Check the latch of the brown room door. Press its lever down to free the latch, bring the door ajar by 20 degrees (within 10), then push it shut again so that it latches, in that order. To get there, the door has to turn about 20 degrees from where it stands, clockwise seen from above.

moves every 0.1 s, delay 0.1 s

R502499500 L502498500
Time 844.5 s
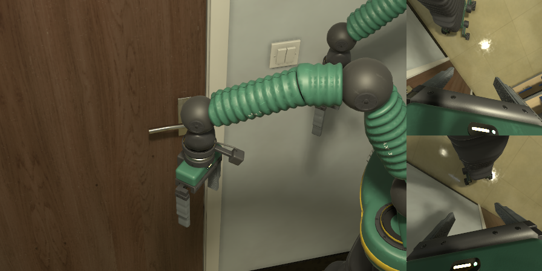C545 R582789557500600500448500415110e638667546 L497771469500600500448500415110e570674458

L502499502
L503503508502501499500
L506508518506502497500
L508514529510503495500
L511519541514503492500e483512503
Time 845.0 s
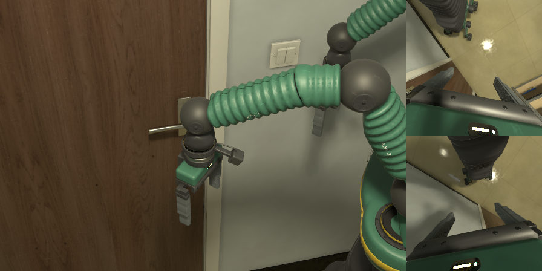C545 R582789557500600500448500415110e638667546 L498772472502600504446505416110e568675458

L514522552518504491500e479515505
L517523561521504490500e476518505
L519522569525503489500e473522504
L519518576529502489500e471526504
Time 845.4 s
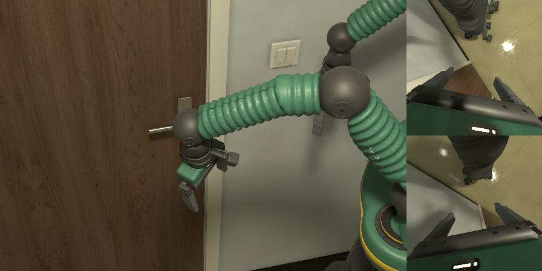C545 R582789557500600500448500415110e638667546 L503782494516595528444532423110e560681460

L517513579531500489500e471530504
L513507580533497490500e471534505
L507502578534493491500e472537504
L499498573534489491500e473540504
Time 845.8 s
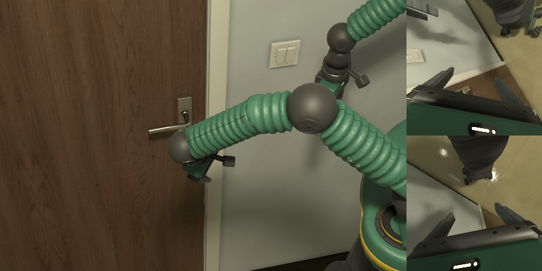C545 R582789557500600500448500415110e638667546 L510789527531570564453570446110e548693462

L491497564533485492500e475543504
L482498554531481493500e478546504
L474501543527477493500e482545502
L469506532523474493500e485545502
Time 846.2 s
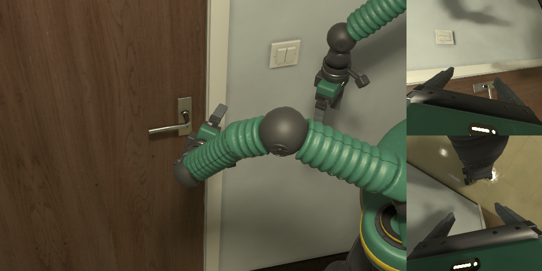C545 R582789557500600500448500415110e638667546 L506789555522529593471593478110e537711465

L465513520519473493500e489543502
L464520510514473493500e492541502
L466526502510473494500e495538502
L470530496506475494500e497535502
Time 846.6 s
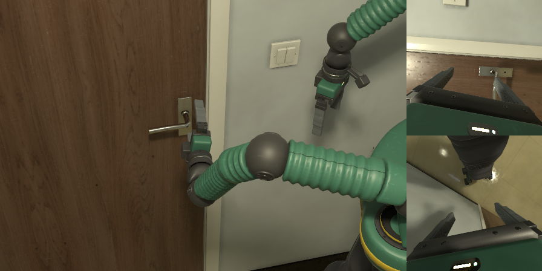C545 R582789557500600500448500415110e639667546 L492795565487501599486599497110e532729466

L475531492503477493500e498531501
L481530490502480494500e500527502
L487527489500484495500
L492521491499489496500
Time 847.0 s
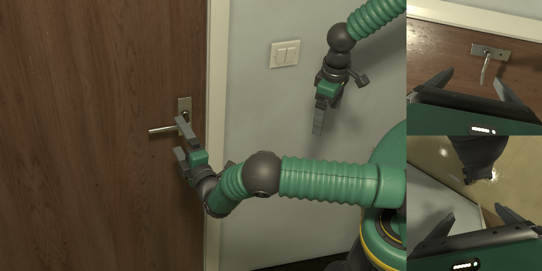C545 R582789557500600500448500415110e639667546 L481808562456497590495600501110e531743466

L495512494500493497500
L498505497500496498500
hold
hold
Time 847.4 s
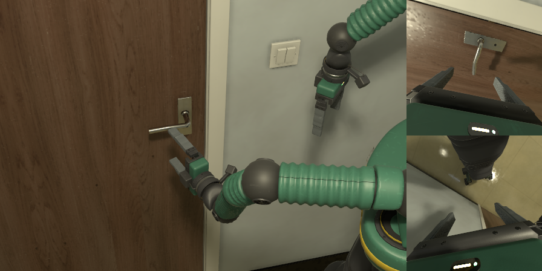C545 R582789557500600500448500415110e639667546 L478815559446500584500600500110e532748467

hold
hold
L502498500
L503497500
hold
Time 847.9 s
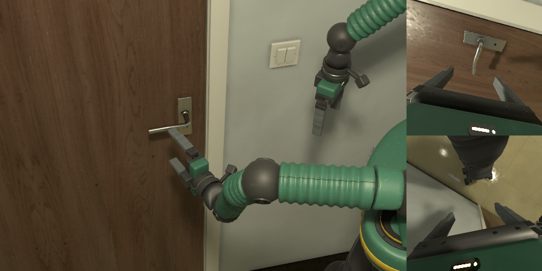C545 R582789557500600500448500415110e639667546 L478815559445500584500600500110e532747467

L502497500
hold
hold
L496498507500500500460
L491498516500500500460
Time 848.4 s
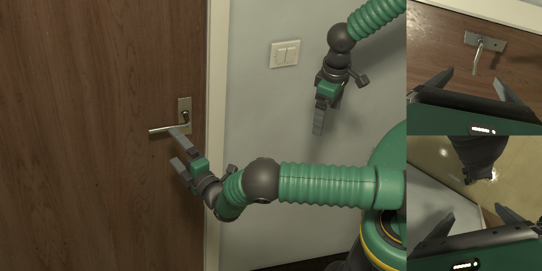C545 R582789557500600500448500415110e639667546 L478815559445500584500600500110e532747466

L484499527500500500460
R501499501 L478499536500500501460
L476499539500500501469
L478499537499500500481
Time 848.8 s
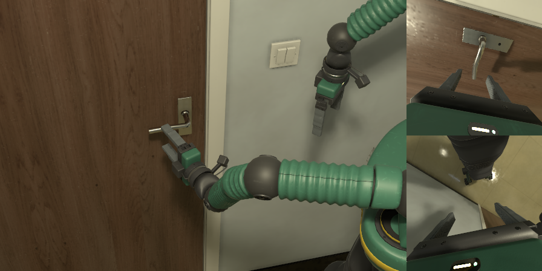C545 R582789557500600500448500415110e639667546 L471815570446499584500600501060e534752474

L485498527
L491498516
L497498507500499500500
hold
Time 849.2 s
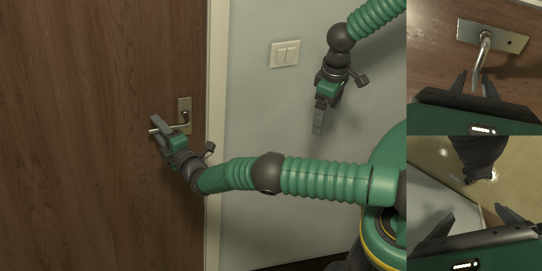C545 R582789557500600500448500415110e639667546 L464815582446500584500600500041e539760483

hold
L501498499500500500460
hold
hold
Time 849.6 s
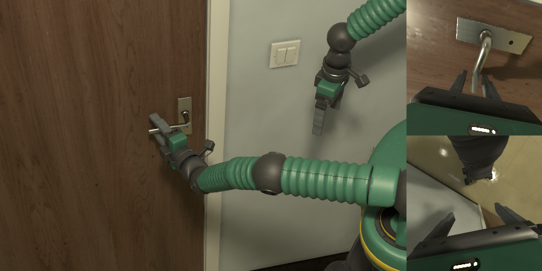C545 R582789557500600500448500415110e639667546 L463815583445500584500600500041e539761484

hold
hold
hold
hold
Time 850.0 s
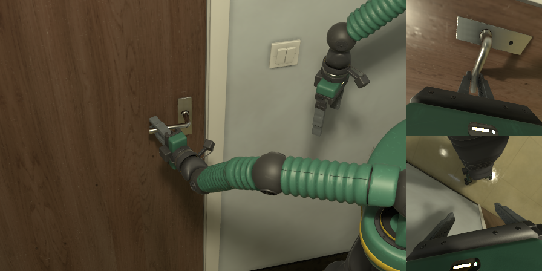C545 R582789557500600500448500415110e639667546 L463815583445500584501600500019e539761484

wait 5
L502501499501500497500
L502505500502500492500
L503511500503500487500
L503517500503500484500
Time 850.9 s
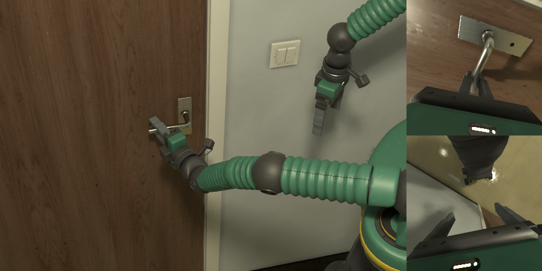C545 R582789557500600500448500415110e639667546 L463815583446502584507600502017e539760484

L505522500503500483500
L506523500503500482500
L508522501503500482500
L509521501503500483500
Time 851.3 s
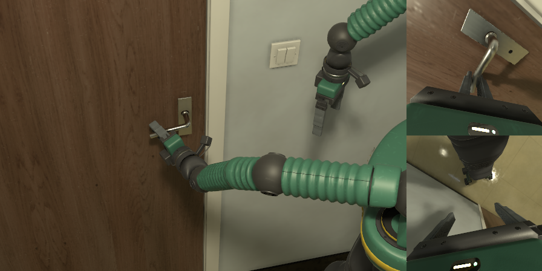C545 R582789557500600500448500415110e638667546 L464821583447511584533594508016e539760483

L511520502503500483500
L513520502503500482500
L514519502504500482500
L515518502503501483500
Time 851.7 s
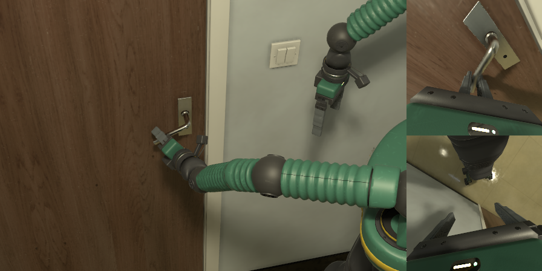C545 R582789557500600500448500415110e638667546 L466827584451519585556581514016e539761482

L513513499502501490500
L511508494500502496500
L511506485499504499500
L512505477499505500500
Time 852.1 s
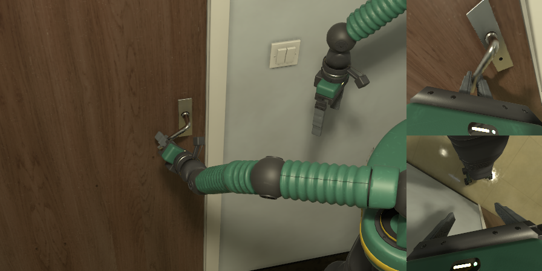C545 R582789557501600500448500415110e638667546 L468830583455524586569571517016e538761481

L512505468499506501500
L512505461500507501500
L511505458499508501500
L510505458499508501500
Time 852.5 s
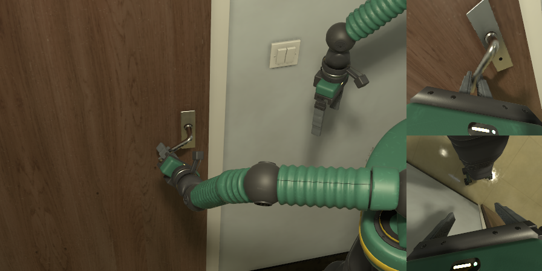C545 R582789557501600500448500415110e639667546 L470830569463524590570570511016e533755471

L509505459499508501500
L508505459499508501500
L506505459499508501500e499504487
L505505459499508501500
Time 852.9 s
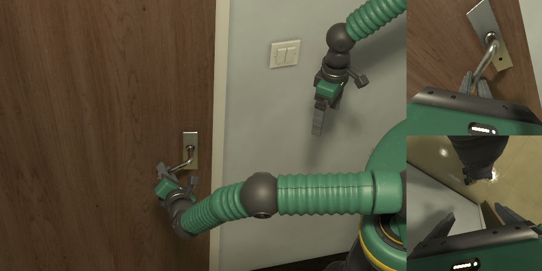C545 R582789557501600500448500415110e639667546 L471830552472524593571570503016e531752461

L504505460499508501500
L503505462499507501500
L503505472499505501500
L504505483
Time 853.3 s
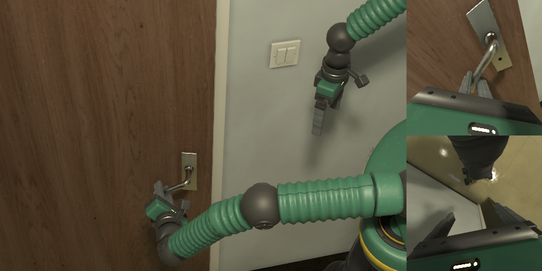C545 R582789557501600500448500415110e639667546 L470830532485524596571570494016e531755455

L505505494500501501500
hold
hold
hold
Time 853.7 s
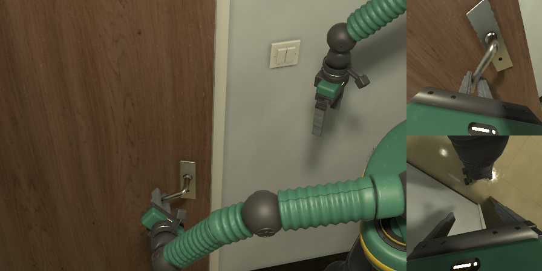C545 R582789557500600500448500415110e639667546 L470830528487524596571570492016e532757453

L507505507499499501500
L508505516499497501500
L510505533499495501500
L510505546499493501500
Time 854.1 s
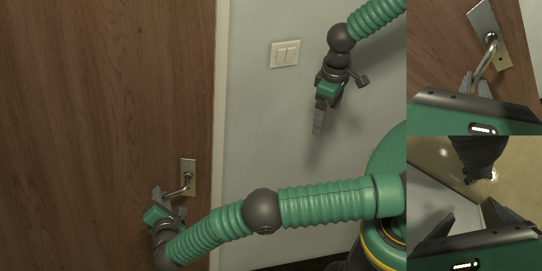C545 R582789557500600500448500415110e639667546 L470830531485524596571570494016e532755454

L510505554499492501500
L508505555500491500500
L506505552500492500500e504508525
L504505550500492500500e507509528
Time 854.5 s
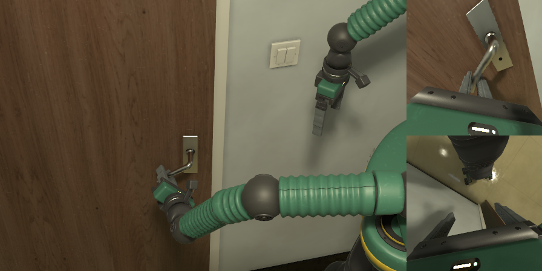C545 R582789557500600500448500415110e638667546 L471830552473524593571571503016e532753462

L502505549499491501500
L501505547499492500500
L502506536499494500500
L503505523499495501500
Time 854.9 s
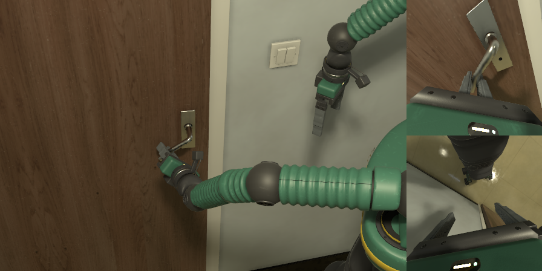C545 R582789557500600500448500415110e638667546 L470830574461524589570571512016e535758475

L502503515498496504500
L500500513497497508500
L498497510496498513500
L496494506495499517500
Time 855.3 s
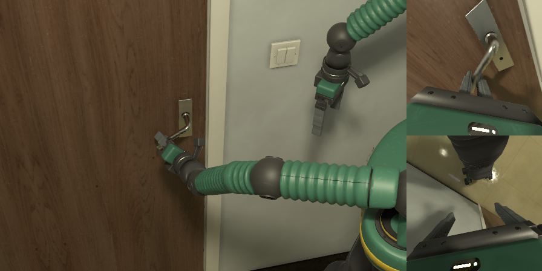C545 R582789557500600500448500415110e638667546 L468829583454522586565575515016e538761482

L497492503495499519500
L497492503494499520500
L498492503494500519500
L498491503494500519500
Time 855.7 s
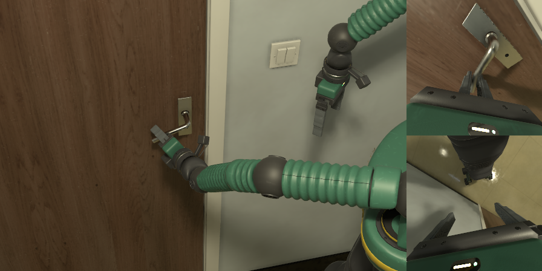C545 R582789556500600500448500415110e638667546 L464823583448514584543589512016e539762483

L498490503494500520500
L499490503494500521500
L500490504494500521500
L500490503494500519500
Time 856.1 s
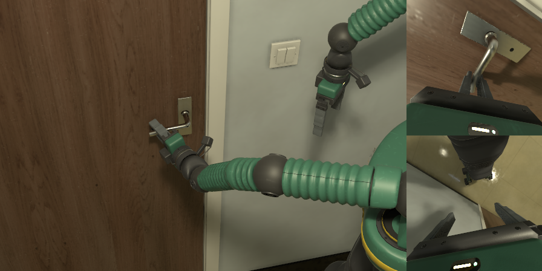C545 R583789557500600500448500415110e638667546 L463817583446506584518598505016e539761483

L501495499496500513500
L502496495499501507500
L502496494
hold
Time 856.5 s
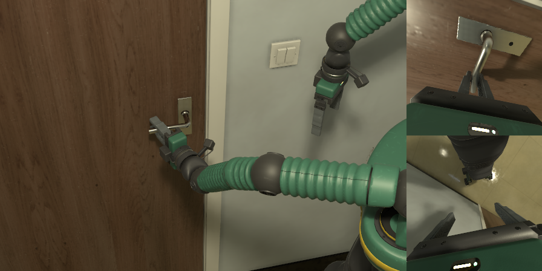C545 R582789558501600500448500415110e638667546 L463815583446501584503600500019e538760483

hold
hold
L502497496500500503520
hold
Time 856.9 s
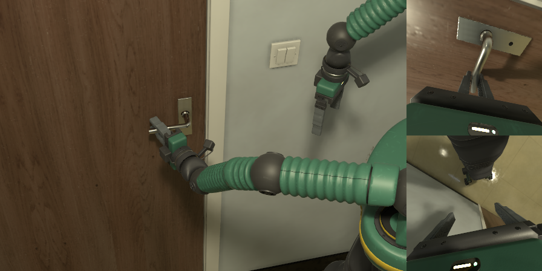C545 R582789558500600500448500415110e639667546 L463815583446501584503600500019e538760482

L502498497
hold
L504499496500500501529
L509499489
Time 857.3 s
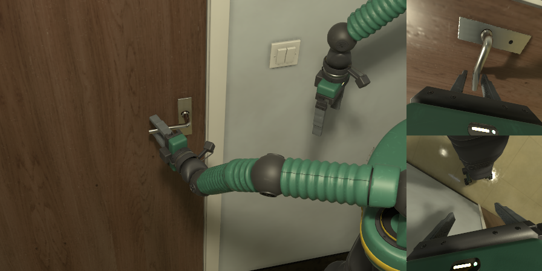C545 R582789557500600500448500415110e638667546 L463815581446500584500600500039e538760482

L516498478500500500534
L524497466
L529497459500500500523
L529498458e492479475
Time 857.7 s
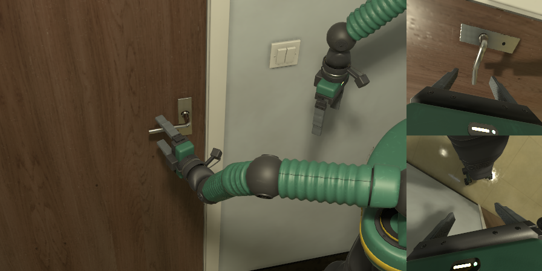C545 R582789557500600500448500415110e638667546 L470815572446500584500600500086e534753474

L524498466500500501510e495486480
L517498477
L510499488
hold
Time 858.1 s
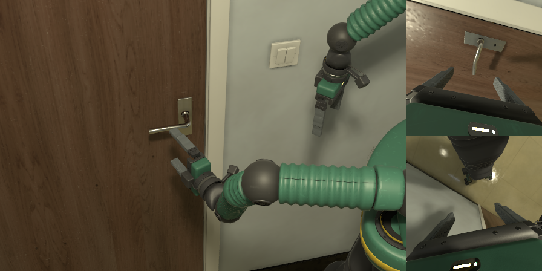C545 R582789557501600500448500415110e638667546 L479815558445500584500600500110e531747465

L502499499
hold
hold
hold
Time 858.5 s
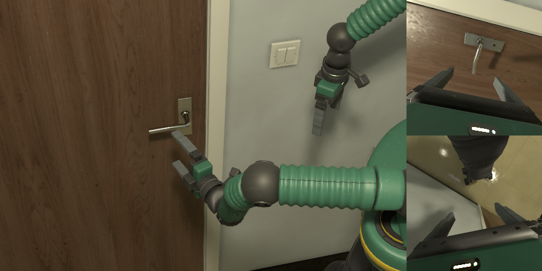C545 R582789557500600500448500415110e638667546 L480815556445500584499600500110e531746464

hold
L501499501
hold
hold
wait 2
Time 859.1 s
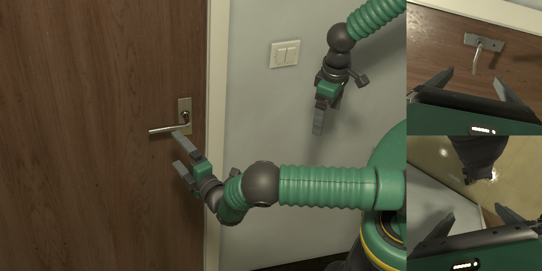C545 R582789557500600500448500415110e638667546 L480815557446500584500600500110e531747464

hold
hold
hold
hold
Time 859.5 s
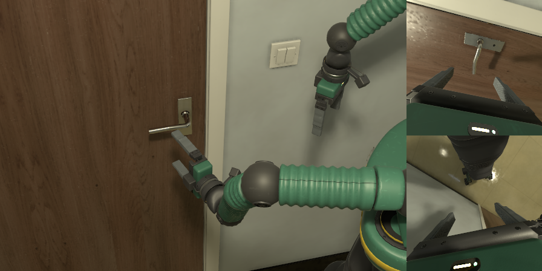C545 R582789557500600500448500415110e638667546 L480815557446500584500600500110e531747464

hold
hold
hold
hold
